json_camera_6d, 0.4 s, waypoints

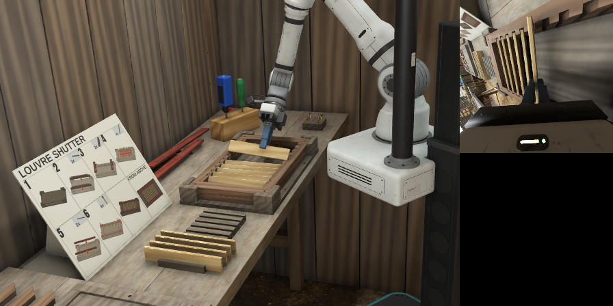R 107 -23 1937, -26 94 -24, 33 32 89, 7. Base. Camera 769, -7 -93 -36
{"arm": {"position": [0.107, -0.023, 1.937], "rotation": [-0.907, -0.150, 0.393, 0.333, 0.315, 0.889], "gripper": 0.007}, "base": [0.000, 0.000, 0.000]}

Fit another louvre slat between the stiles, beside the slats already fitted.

{"arm": {"position": [0.105, -0.008, 1.933], "rotation": [-0.917, -0.110, 0.384, 0.334, 0.315, 0.888], "gripper": 0.000}, "base": [0.000, 0.000, -0.001]}
